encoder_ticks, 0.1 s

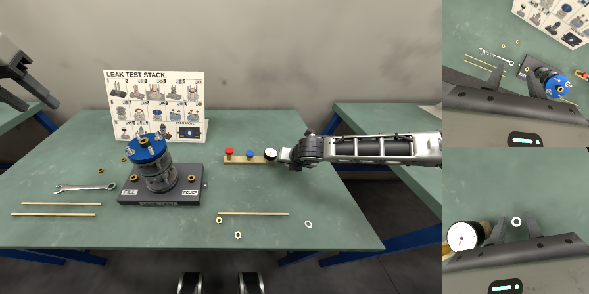R joints 86 53 -118 108 42 -59 -87, 488 -270 815, 48 -14 -86, -27 -96 0, 39. L joints 142 77 -117 108 -82 97 41, 405 392 1122, 27 5 -96, 20 -98 0, 49. Torso joints 406. Base. Head 0 46. Camera 120 0 1281, 70 0 -72, 0 -100 0
3028,2645,705,3280,2525,1382,1060,39,3660,2920,722,3280,1111,3157,2516,49,406,0,0,2048,2047,2570

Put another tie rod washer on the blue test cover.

3027,2646,704,3279,2524,1386,1056,19,3659,2919,722,3279,1111,3157,2516,49,406,0,0,2048,2048,2570
